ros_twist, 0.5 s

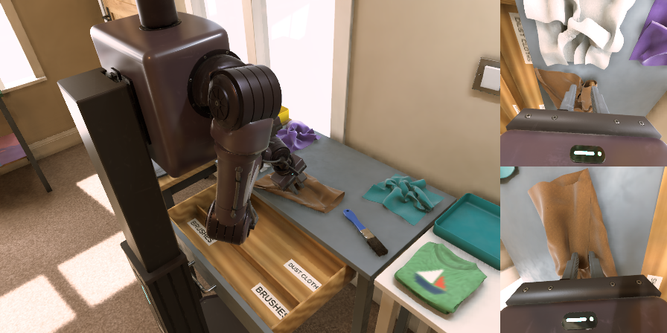R 397 -1 823, 40 0 -92, -92 0 -40, 20. L 419 149 887, 10 -18 -98, 99 0 10, 28. Base. Camera -241 -683 1613, 45 67 -59, 78 -61 -10

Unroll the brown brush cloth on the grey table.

right_twist: {linear: {x: 0.000, y: 0.000, z: 0.001}, angular: {x: 0.00, y: 0.00, z: 0.02}}
right_gripper: {position: 0.012}
left_twist: {linear: {x: 0.000, y: 0.000, z: 0.000}, angular: {x: 0.00, y: 0.00, z: 0.00}}
left_gripper: {position: 0.028}
cmd_vel: {linear: {x: 0.000, y: 0.000}, angular: {z: 0.000}}
